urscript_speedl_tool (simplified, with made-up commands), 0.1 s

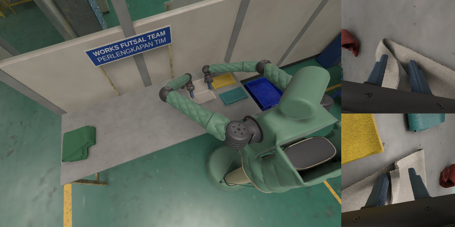R 307 1321 973, 22 74 -64, 24 -67 -70, 38. L 108 1320 881, 22 75 -63, -24 67 71, 38. Base. Camera 2160, -8 88 46, 100 9 0

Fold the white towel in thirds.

right: speedl(in_tool([0.005, -0.025, -0.067, 0.42, 0.02, 0.02]), a=5)
right: rq_move(167)
left: speedl(in_tool([0.005, 0.027, -0.076, -0.36, 0.01, -0.01]), a=5)
left: rq_move(166)
set_base([0.000, 0.000, 0.00])
